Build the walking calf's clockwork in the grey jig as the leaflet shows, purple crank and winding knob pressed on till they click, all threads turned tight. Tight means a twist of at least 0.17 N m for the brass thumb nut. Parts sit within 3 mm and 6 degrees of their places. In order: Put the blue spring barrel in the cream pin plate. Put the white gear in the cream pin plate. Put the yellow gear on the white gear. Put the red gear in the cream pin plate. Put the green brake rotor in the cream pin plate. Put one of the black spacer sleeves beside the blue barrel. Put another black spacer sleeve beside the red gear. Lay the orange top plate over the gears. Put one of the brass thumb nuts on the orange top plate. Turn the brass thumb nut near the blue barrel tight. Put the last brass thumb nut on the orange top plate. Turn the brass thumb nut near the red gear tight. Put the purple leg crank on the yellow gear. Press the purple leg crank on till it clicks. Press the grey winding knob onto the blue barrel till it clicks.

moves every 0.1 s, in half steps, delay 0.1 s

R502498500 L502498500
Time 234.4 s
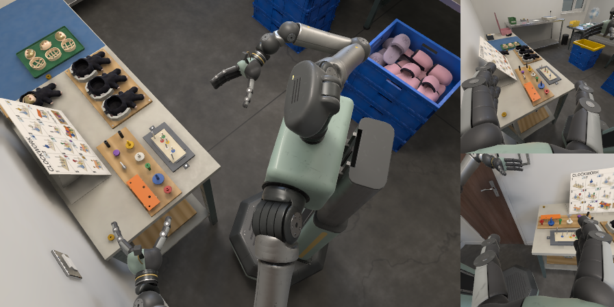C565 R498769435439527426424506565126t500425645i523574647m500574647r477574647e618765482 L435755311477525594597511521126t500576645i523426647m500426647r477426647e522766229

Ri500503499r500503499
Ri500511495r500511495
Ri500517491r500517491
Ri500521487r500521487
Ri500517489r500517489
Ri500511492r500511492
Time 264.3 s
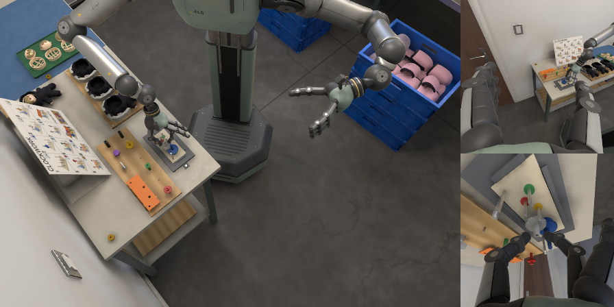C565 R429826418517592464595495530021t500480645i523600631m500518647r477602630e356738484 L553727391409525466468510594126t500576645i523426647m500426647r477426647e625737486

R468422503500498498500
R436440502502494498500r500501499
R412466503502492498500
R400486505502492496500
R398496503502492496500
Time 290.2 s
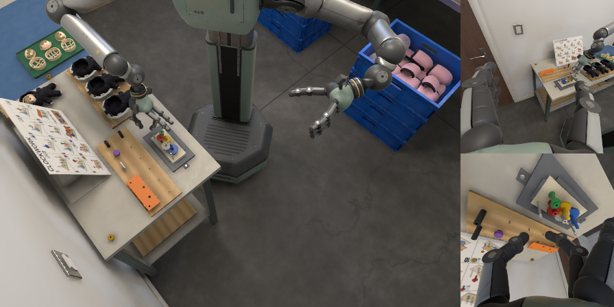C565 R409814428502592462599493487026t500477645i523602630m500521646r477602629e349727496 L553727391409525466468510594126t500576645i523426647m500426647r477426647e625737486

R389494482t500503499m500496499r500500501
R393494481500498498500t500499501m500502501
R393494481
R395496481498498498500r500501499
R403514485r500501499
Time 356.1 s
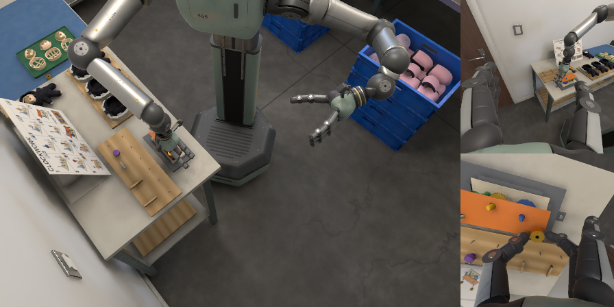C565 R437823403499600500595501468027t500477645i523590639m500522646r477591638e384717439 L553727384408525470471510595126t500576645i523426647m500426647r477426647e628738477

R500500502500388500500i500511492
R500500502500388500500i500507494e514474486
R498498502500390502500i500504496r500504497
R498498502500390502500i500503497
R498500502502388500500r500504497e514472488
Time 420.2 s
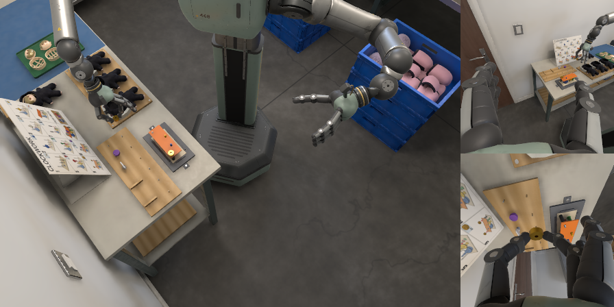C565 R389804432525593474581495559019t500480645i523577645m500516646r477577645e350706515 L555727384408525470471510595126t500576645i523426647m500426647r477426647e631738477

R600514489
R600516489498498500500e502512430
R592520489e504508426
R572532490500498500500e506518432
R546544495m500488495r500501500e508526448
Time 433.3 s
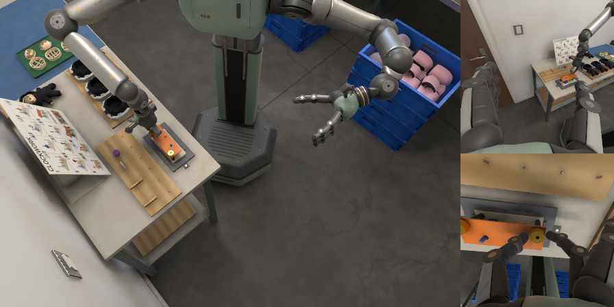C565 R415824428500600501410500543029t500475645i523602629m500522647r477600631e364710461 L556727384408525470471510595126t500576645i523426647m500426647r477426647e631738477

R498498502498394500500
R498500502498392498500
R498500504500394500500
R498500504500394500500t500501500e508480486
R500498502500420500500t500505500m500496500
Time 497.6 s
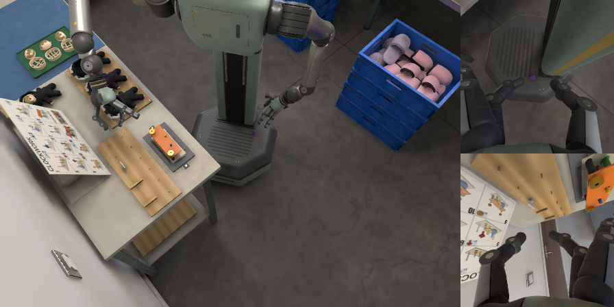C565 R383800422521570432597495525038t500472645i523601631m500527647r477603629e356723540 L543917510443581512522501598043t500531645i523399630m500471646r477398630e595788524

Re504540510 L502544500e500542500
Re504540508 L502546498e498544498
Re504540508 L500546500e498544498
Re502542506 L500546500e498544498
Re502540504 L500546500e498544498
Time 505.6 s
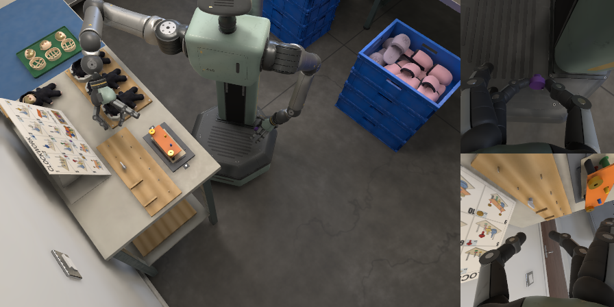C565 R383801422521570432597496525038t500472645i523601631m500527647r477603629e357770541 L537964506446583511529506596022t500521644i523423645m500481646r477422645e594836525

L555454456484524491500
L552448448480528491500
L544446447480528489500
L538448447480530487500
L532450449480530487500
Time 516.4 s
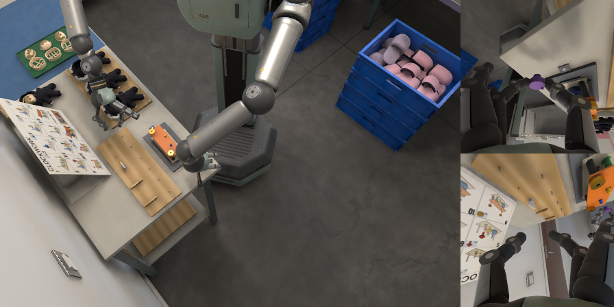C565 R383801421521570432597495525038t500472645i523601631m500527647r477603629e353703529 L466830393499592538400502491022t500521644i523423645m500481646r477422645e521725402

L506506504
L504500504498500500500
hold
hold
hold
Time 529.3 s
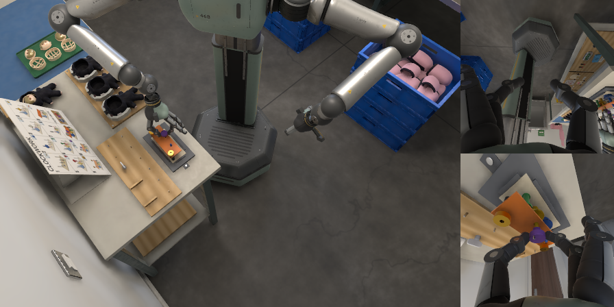C565 R429820424512593465598495520022t500480645i523578645m500519646r477587642e357723480 L561808424475591532422500437044t500531644i523399631m500470646r477398629e630708442

hold
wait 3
R500506502498500500500
R500512502
R500510504
Rt500509497m500486495r500502499
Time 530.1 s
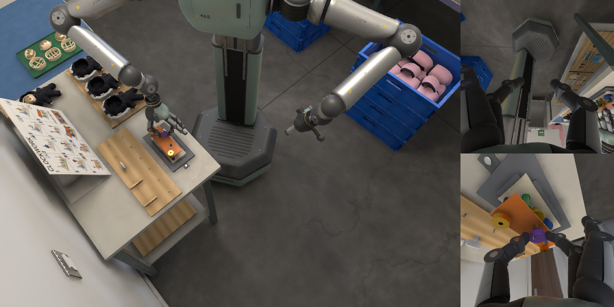C565 R429822424512592464598495520022t500480645i523578645m500519646r477587642e357724481 L561808424475591532422500437044t500531644i523399631m500470646r477398629e630708442

Rt500503499m500495499r500501500
Rt500499500m500501500
R500498502500502500500
Rt500499500
Rt500499500m500500499
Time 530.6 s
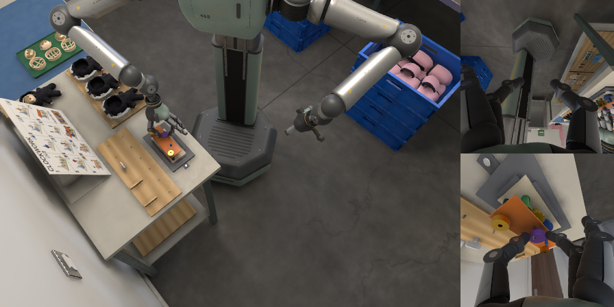C565 R430822424512593464598495520026t500478645i523578645m500521647r477586642e357724481 L561808424475591532422500437044t500531644i523399631m500470646r477398629e630708442

Rt500497500m500502500r500501500
Rt500493500i500508496m500506500r500506496
Rt500494500i500514492r500510493
Rt500496500i500519488m500503500r500511492
Ri500513491m500501500r500509493
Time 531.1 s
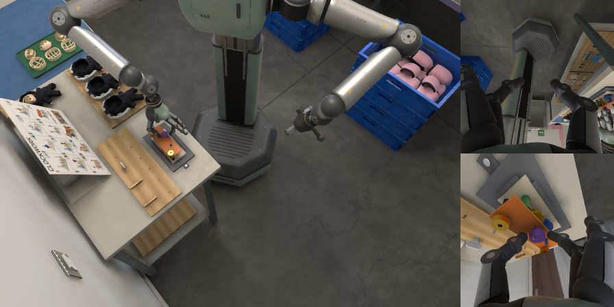C565 R430822424512593464598495520035t500473645i523585642m500525646r477591639e357724481 L561808424475591532422500437044t500531644i523399631m500470646r477398629e630708442

Ri500511492r500508494
Ri500507495r500504496
Rr500504497
Rr500504497
Ri500501499r500503498
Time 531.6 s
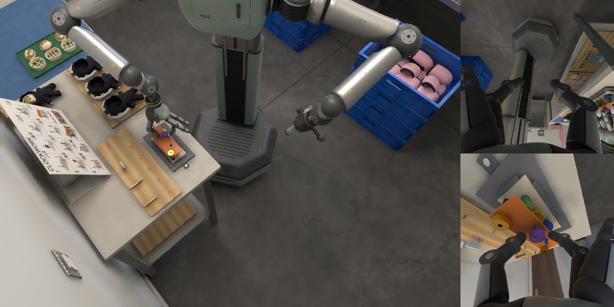C565 R430822424512593464598495520037t500472645i523601630m500526646r477599633e357724481 L561808424475591532422500437044t500531644i523399631m500470646r477398629e630708442

Ri500502498r500503497
R500496502
R498482502
R496468500i500503497r500503497
R484470499
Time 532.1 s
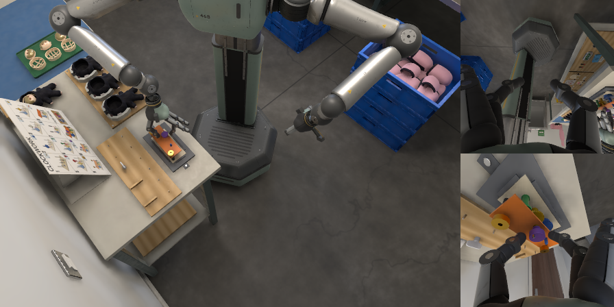C565 R429820424512592464598495520037t500472645i523600631m500526646r477600632e357722481 L561808424475591532422500437044t500531644i523399631m500470646r477398629e630708442

R472480497500498502500
R470498497
R476510497500500500500
R486510498
hold
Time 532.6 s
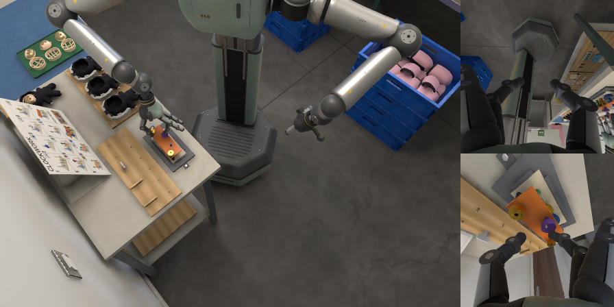C565 R423818423512593464598496520037t500472645i523601631m500526646r477600632e355720485 L561808424475591532422500437044t500531644i523399631m500470646r477398629e630708442

hold
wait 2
R500502502
R500506502
R500512502
R498518504
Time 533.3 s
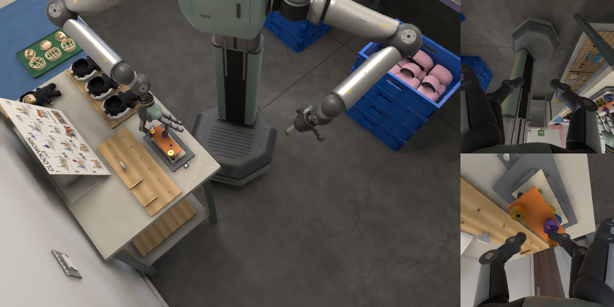C565 R423819422512592464598495520036t500472645i523601631m500525645r477600632e355721485 L561808424475591532422500437044t500531644i523399631m500470646r477398629e630708442

R498522504m500502502
R496526504m500504503
R494530504m500505504
R494530506m500508505
R494530508m500511507
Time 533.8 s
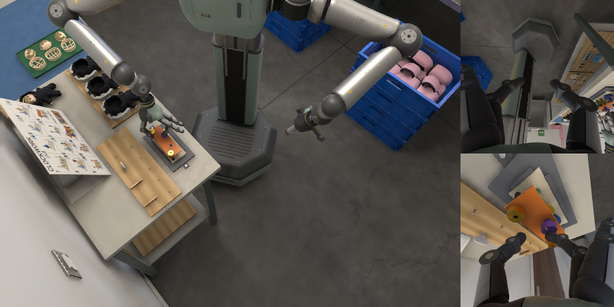C565 R424820421513592463598494520031t500472645i523601631m500520642r477600632e355721485 L561808424475591532422500437044t500531644i523399631m500470646r477398629e630708442

Rm500513508
R492528510m500515509
Rm500518509
R492528510m500520509
R492520510m500521509
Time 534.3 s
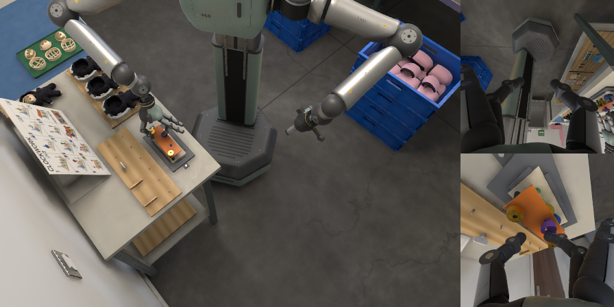C565 R424820421513592463598494520030t500472645i523601631m500519642r477600631e355721486 L561808424475591532422500437044t500531644i523399631m500470646r477398629e630708442

R494510510m500523509
R496502508
R500496508m500520505
R512492510m500518503
R524486509
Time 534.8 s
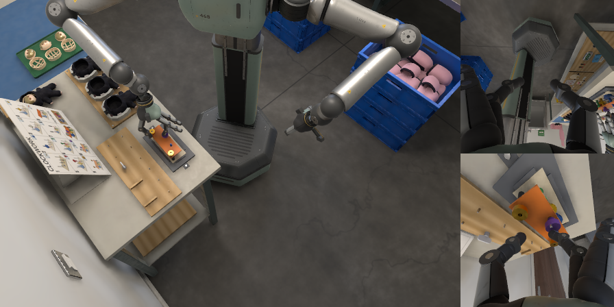C565 R423818422512592464598495520045t500472645i523601631m500534651r477600631e355721485 L560808424475591532422500437044t500531644i523399631m500470646r477398629e630708442

R530486507m500498498
R532494509m500487496e511504470
R520500507m500486496e507502478
Rm500490497
hold
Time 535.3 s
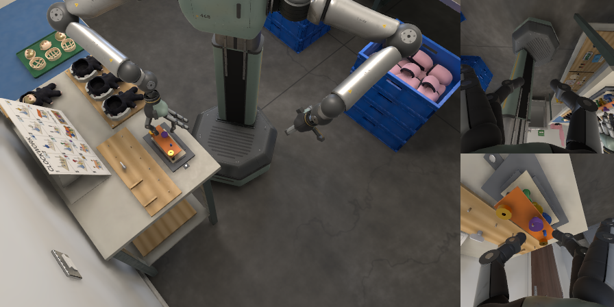C565 R430816424512593464598496520041t500472645i523601631m500530648r477600631e357721480 L561808424475591532422500437044t500531644i523399631m500470646r477398629e630708442

hold
hold
hold
R500512502
R500526502
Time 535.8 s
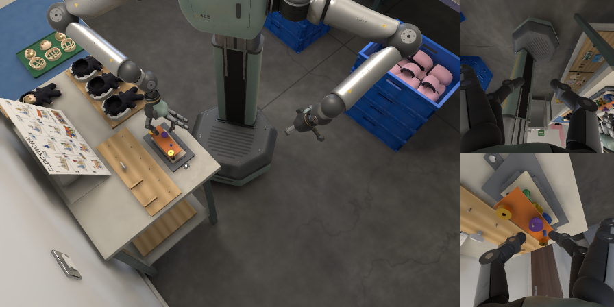C565 R430817424512593464598496520038t500472645i523601631m500527647r477600631e357722480 L561808424475591532422500437044t500531644i523399631m500470646r477398629e630708442

R500530502
R498526502t500502500i500502498m500498500r500502498
R498516502t500505500m500495500
R500504502
Rt500505500m500495500
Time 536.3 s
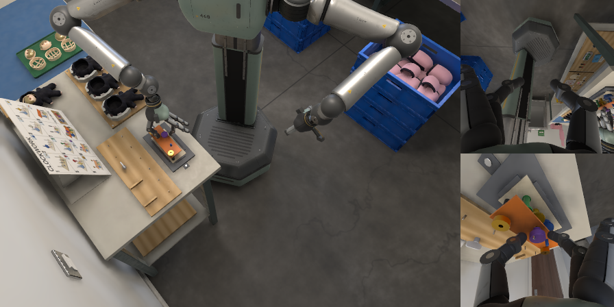C565 R429823424511593464598496520033t500474645i523600631m500524647r477600632e357724481 L561808424475591532422500437044t500531644i523399631m500470646r477398629e630708442

Rt500505500m500495500r500503497
Rt500505500m500495500
Rt500502500m500498500
Rt500504498i500502498m500493497r500503498
Rt500509496i500499501m500485494r500499500
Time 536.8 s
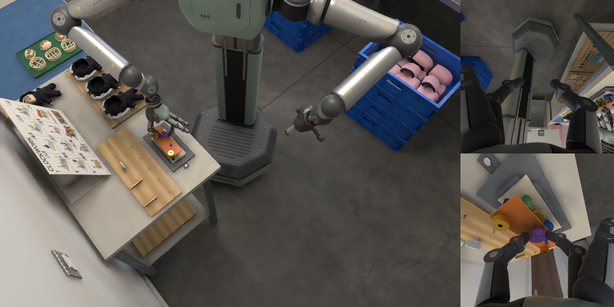C565 R429822424512593464598496520025t500478645i523600632m500520647r477599632e357724481 L561808424475591532422500437044t500531644i523399631m500470646r477398629e630708442

Rt500513495i500495504m500480492r500496503
Ri500493505r500494505
R500496502i500493505r500494505
R500494502i500493505r500493505
R500494502i500493504r500494504
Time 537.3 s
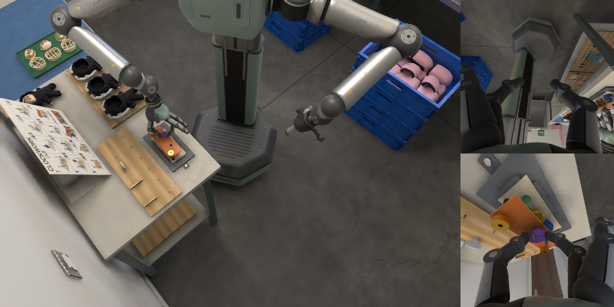C565 R429822424512593464598496520022t500479644i523591638m500519646r477593637e357724481 L561808424475591532422500437044t500531644i523399631m500470646r477398629e630708442

Ri500493504r500495503
Ri500495503r500494503
Ri500494503r500494503
Rr500494503
Rr500494503
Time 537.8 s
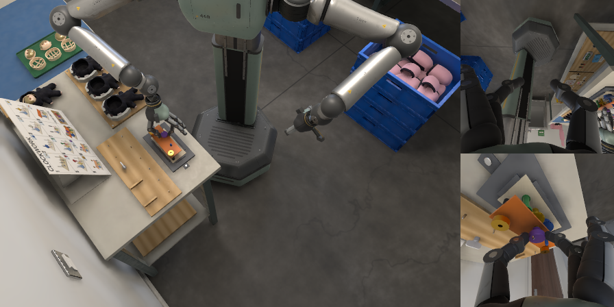C565 R429822424512593464598496520022t500479644i523583643m500519646r477584642e357724481 L561808424475591532422500437044t500531644i523399631m500470646r477398629e630708442

Ri500497501r500494503
Ri500497501
hold
hold
R500500502
R500502502t500509497m500486495
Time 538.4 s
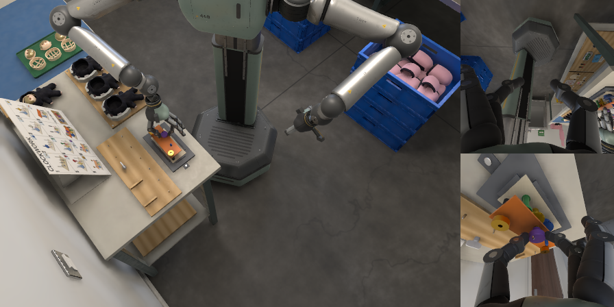C565 R429822424512593464598496520022t500479644i523578645m500519646r477578645e357724481 L561808424475591532422500437044t500531644i523399631m500470646r477398629e630708442

R500502502t500503499m500495499
Rt500499500m500501500
hold
Rt500499500
Rt500499500m500500499
Rt500497500m500502500
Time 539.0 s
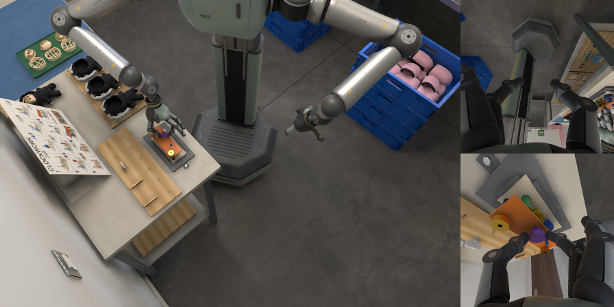C565 R430823424512593464598496520026t500477645i523578645m500521646r477578645e357725481 L561808424475591532422500437044t500531644i523399631m500470646r477398629e630708442

Rt500494500i500508496m500506500r500508496
Ri500514492r500514492
Rt500497500i500514492r500519488
Ri500513492r500513491
Ri500510493r500511492
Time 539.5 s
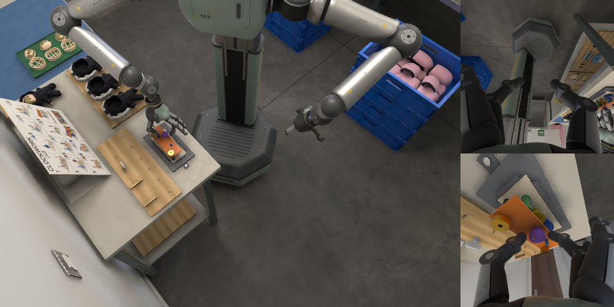C565 R430823424512593464598496520037t500472645i523589639m500526646r477590638e357725481 L561808424475591532422500437044t500531644i523399631m500470646r477398629e630708442

Ri500509493r500507495
Ri500506495r500505496
hold
R500496502i500502498
R500476504r500502498
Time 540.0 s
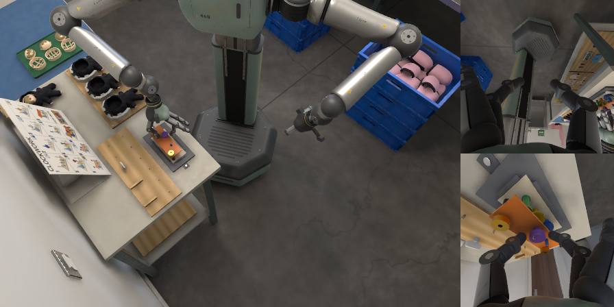C565 R430823424512593464598496520037t500472645i523601630m500527646r477601631e357725480 L561808424475591532422500437044t500531644i523399631m500470646r477398629e630708442

R498452502t500501500i500501499m500499500r500502498
R492428498500498500500t500505500m500495500
R480418491500494498500t500508500m500492500
R453442472502482498500t500505500m500496500e481452529
R428480454502472496500t500505500m500496500
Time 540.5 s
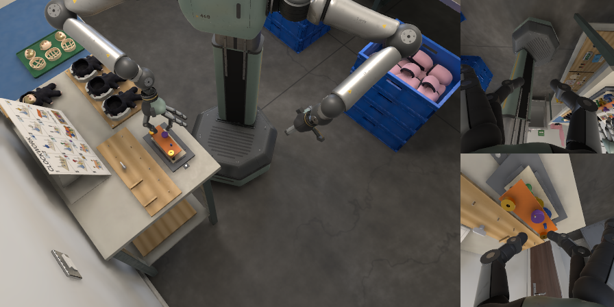C565 R427807422514592464597495524027t500477645i523602629m500522646r477601631e354715485 L561808424475591532422500437044t500531644i523399631m500470646r477398629e630708442

R416508445502470494500t500502500
R412524441502468494500t500503499i500499501m500494498r500501499
R416528443502468496500t500501500i500500501m500499500r500502498
R416530443500468496500
R416530445500468496500t500504499i500498502m500495499r500502498
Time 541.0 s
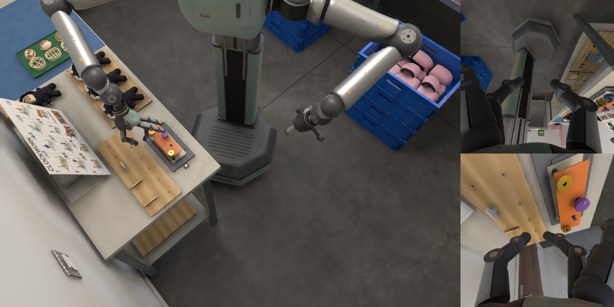C565 R404811406527592473585490551020t500480644i523603629m500518646r477600632e354714486 L561808424475591532422500437044t500531644i523399631m500470646r477398629e630708442

R420534449502468496500t500500501i500499500m500500501r500503497
R434546454502474496500t500501500m500499500e526514431
R451558466500480498500t500505499i500501499m500492498r500501499
R469558481t500501500i500503497m500499500r500503497
R490546496t500505499i500503498m500493498r500502498
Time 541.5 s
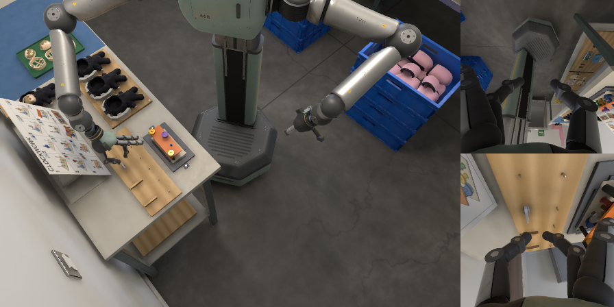C565 R387824394537591482570486570013t500483644i523598633m500513645r477599632e360719471 L561808424475591532422500437044t500531644i523399631m500470646r477398629e630708442

R500524504500500502500t500498501i500504496m500504502r500504496
hold
Rr500504496
hold
hold
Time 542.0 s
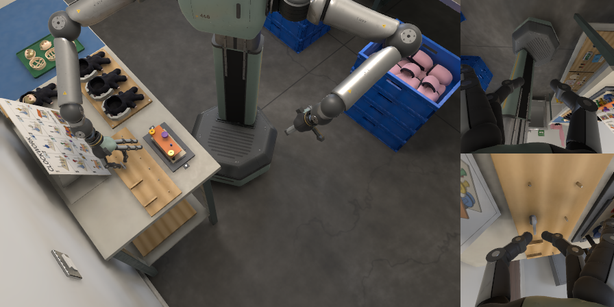C565 R387829394536592482570486570016t500482645i523602629m500516647r477598633e361720470 L561808424475591532422500437044t500531644i523399631m500470646r477398629e630708442

Rm500501500
Rr500504496
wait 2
R498510502r500506494
R496520502500498498500
R496524502
R498522502t500502500m500498500r500504497
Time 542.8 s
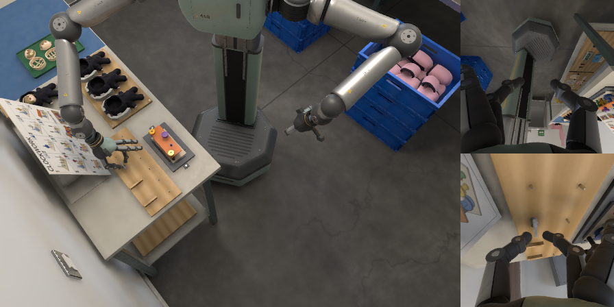C565 R386832394537591483569486571017t500482645i523602629m500516647r477599632e362722469 L561808424475591532422500437044t500531644i523399631m500470646r477398629e630708442

R500514502t500505500m500494500
R500504502
Rt500505500m500494500
Rt500505500m500494500
Rt500505500m500494500
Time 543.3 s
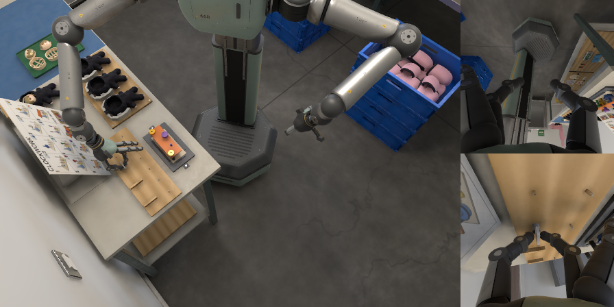C565 R386835394537591483569486571008t500486645i523602629m500511647r477602630e362723468 L561808424475591532422500437044t500531644i523399631m500470646r477398629e630708442

Rt500505500m500494500
Rt500506497i500500501m500489495r500499500
Rt500519489i500497503m500470480r500497503
R500496502t500530480i500494505m500456463r500494505
R500484502t500533477i500494505m500454459r500494505
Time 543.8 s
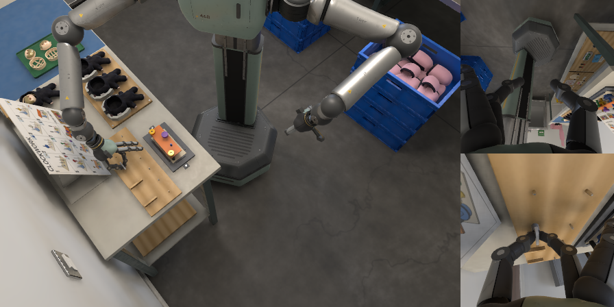C565 R386835394537591483569486571000t500490644i523601630m500506647r477601630e362723468 L561808424475591532422500437044t500531644i523399631m500470646r477398629e630708442

R502466502i500494505m500454459r500493506
R506444504i500494505r500494504
R516430509i500493505r500496502
R545432521498500500500t500531479i500493505r500497502
R573444532i500494504r500494504
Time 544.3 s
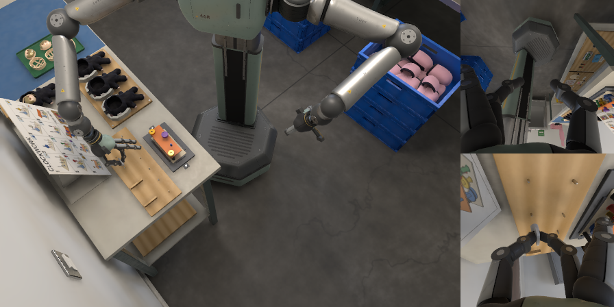C565 R388822395537591482569486571000t500491644i523592638m500506646r477590639e358717474 L561808424475591532422500437044t500531644i523399631m500470646r477398629e630708442

R593456537i500494504r500493504e489482522
R601466539498500500500i500496502r500496502e493488516
R603472541e496496508
R601474541498502500500r500498501e498500504
R601474541i500497501r500496502
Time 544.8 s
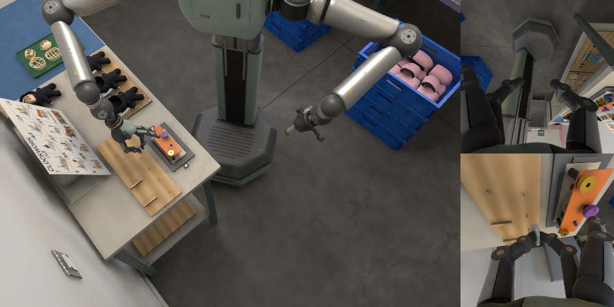C565 R411813404536591480569488571000t500491644i523585642m500506646r477584642e356714479 L561808424475591532422500437044t500531644i523399631m500470646r477398629e630708442

R597478539498500498500i500496502
R581498533498500498500
R561522526i500496502r500498501
R533536515
R508536506
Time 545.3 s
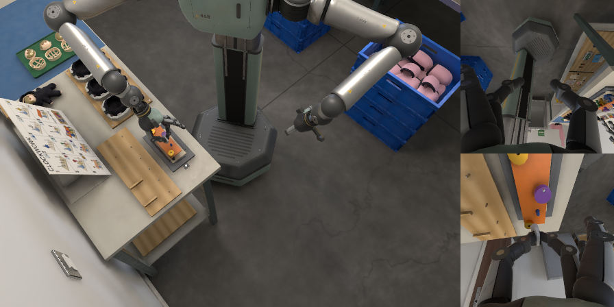C565 R435811413536591478570489570000t500491644i523581644m500506646r477580644e357717476 L561808424475591532422500437044t500531644i523399631m500470646r477398629e630708442

R498522502
R498506502
hold
hold
hold
